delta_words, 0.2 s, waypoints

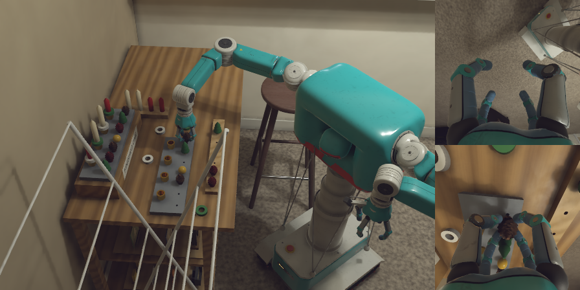R -132 1277 1368, 0 100 -1, 73 0 -68, 29, tips 0 -21 123, 21 0 123, 0 22 123, -21 0 122. L 462 1136 812, 1 100 0, -59 1 81, 70, tips 0 42 123, 41 0 123, 0 -41 123, -42 0 123. Base. Camera 2100, 0 70 72, 100 0 0

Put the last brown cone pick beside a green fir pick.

R down 5 tipaway 0 close 14t500512494i482500492m500482492r517500492 L right 0 tipaway 0 open 1t500500500i501500500m500499500r499500500 B500500500
